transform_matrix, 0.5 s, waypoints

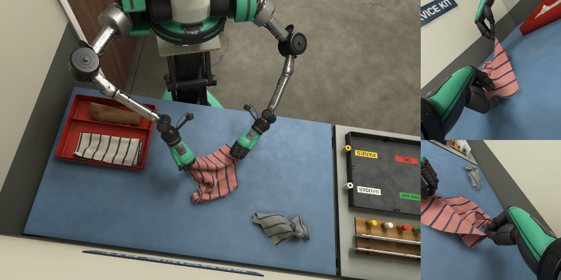R 572 -92 945, 17 8 -98, 88 43 19, 0, tips 13 47 123, 22 51 126, 4 50 125, -13 47 122, -27 49 109. L 523 129 854, 26 -36 -89, -51 74 -45, 21, tips 15 -29 124, 21 -65 125, 4 -65 125, -12 -65 121, -28 -68 109. Base. Camera 896 -146 2083, -34 13 -93, 19 98 7
right matrix: -0.441 0.881 0.170 0.572 0.897 0.434 0.079 -0.092 -0.004 0.187 -0.982 0.945; gripper: 0.000; thumb: 0.013 0.047 0.123; index: 0.022 0.051 0.126; middle: 0.004 0.050 0.125; ring: -0.013 0.047 0.122; little: -0.027 0.049 0.109
left matrix: -0.820 -0.508 0.265 0.523 -0.573 0.735 -0.363 0.129 -0.011 -0.449 -0.893 0.854; gripper: 0.021; thumb: 0.015 -0.029 0.124; index: 0.021 -0.065 0.125; middle: 0.004 -0.065 0.125; ring: -0.012 -0.065 0.121; little: -0.028 -0.068 0.109
base: 0.000 0.000 0.000

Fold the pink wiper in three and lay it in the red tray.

right matrix: -0.441 0.881 0.170 0.571 0.897 0.434 0.079 -0.091 -0.005 0.187 -0.982 0.951; thumb: 0.017 0.064 0.116; index: 0.020 0.039 0.121; middle: 0.005 0.044 0.123
left matrix: -0.719 -0.624 0.307 0.509 -0.695 0.648 -0.310 0.130 -0.005 -0.436 -0.900 0.870; gripper: 0.024; thumb: 0.015 -0.027 0.124; index: 0.021 -0.066 0.125; middle: 0.004 -0.066 0.125; ring: -0.012 -0.067 0.121
